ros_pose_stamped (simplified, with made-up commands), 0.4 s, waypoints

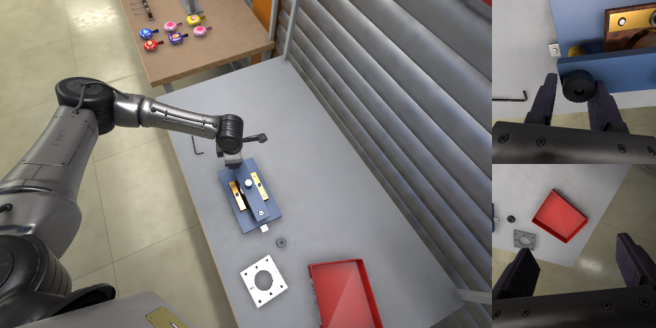R 409 -358 426, 0 0 -100, 0 -100 0, 94. L 452 243 118, -1 0 -100, -77 -64 1, 40. Base. Head 33 66. Camera 209 32 798, 34 22 -91, 54 -84 0
right_pose: {position: {x: 0.4090, y: -0.3583, z: 0.4255}, orientation: {x: 1.000, y: 0.000, z: -0.001, w: 0.001}}
right_gripper: {position: 0.0940}
left_pose: {position: {x: 0.4519, y: 0.2431, z: 0.1178}, orientation: {x: 0.905, y: -0.426, z: -0.003, w: 0.003}}
left_gripper: {position: 0.0400}
base: {forward: 0.0000, left: 0.0000, turn_left: 0.000}
head: {pan: 0.575, tilt: 1.151}

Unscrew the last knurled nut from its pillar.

right_pose: {position: {x: 0.4113, y: -0.3581, z: 0.4263}, orientation: {x: 1.000, y: 0.000, z: 0.000, w: 0.001}}
left_pose: {position: {x: 0.4647, y: 0.2165, z: 0.1197}, orientation: {x: 0.906, y: -0.423, z: 0.000, w: -0.001}}
left_gripper: {position: 0.0385}
base: {forward: 0.0001, left: 0.0001, turn_left: 0.000}
head: {pan: 0.573, tilt: 1.151}
